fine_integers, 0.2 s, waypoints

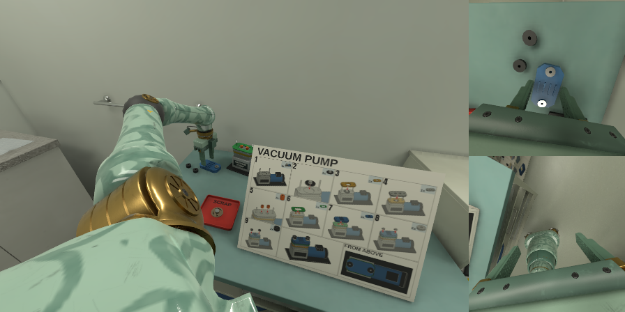R 448 -158 1022, 0 0 -100, 0 -100 0, 110. L 266 750 894, 0 1 -100, 79 61 0, 53. Base. Head 67 33. Camera 117 82 1354, 33 77 -55, 92 -39 0
44837,-15758,102192,31402,1,-53,11000,26564,75002,89393,-13869,-28126,-104,5326,0,0,0,11693,5797

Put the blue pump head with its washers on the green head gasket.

44827,-15736,102196,31399,0,-52,11000,25290,76717,89358,-13974,-28081,-100,3350,-7,7,-4,11689,5798
